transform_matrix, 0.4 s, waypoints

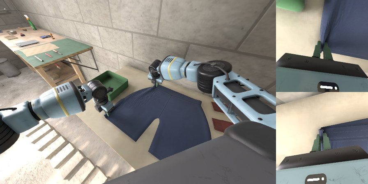R 694 -339 18, 21 -25 -94, -77 -64 0, 9. L 537 66 16, 0 0 -100, -79 -61 0, 10. Base. Head -17 46. Camera 186 -23 522, 67 -21 -72, -30 -96 0
right matrix: 0.604 -0.769 0.210 0.694 -0.726 -0.639 -0.253 -0.339 0.328 0.000 -0.945 0.018; gripper: 0.009
left matrix: 0.613 -0.790 0.004 0.537 -0.790 -0.613 -0.003 0.066 0.004 -0.001 -1.000 0.016; gripper: 0.010
base: 0.000 0.000 0.000
head: -0.301 0.798

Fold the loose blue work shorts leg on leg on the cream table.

right matrix: 0.609 -0.765 0.208 0.692 -0.723 -0.644 -0.251 -0.341 0.326 0.003 -0.945 0.015; gripper: 0.007
left matrix: 0.614 -0.789 0.003 0.535 -0.789 -0.614 -0.005 0.065 0.006 0.001 -1.000 0.013; gripper: 0.005
base: 0.000 0.000 -0.001
